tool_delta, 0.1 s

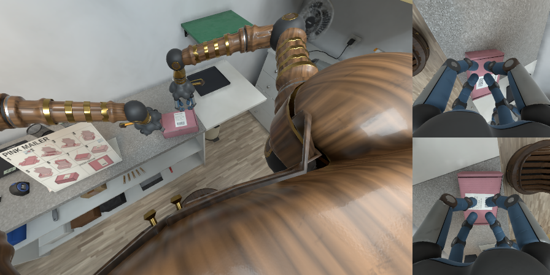R -124 638 555, 0 100 0, -51 0 -86, 34, tips 0 -27 179, 27 0 179, 0 27 179, -27 0 179. L -292 657 428, -12 91 39, -86 -29 42, 24, tips 0 22 179, 22 0 179, 0 -22 178, -22 0 179. Base. Camera 844, 0 88 47, 100 0 0

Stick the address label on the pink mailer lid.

R505493495500501500501t500500500i500500500m500500500r500500500 L499499500500500500501t500500500i500500500m500500500r500500500 B500500500
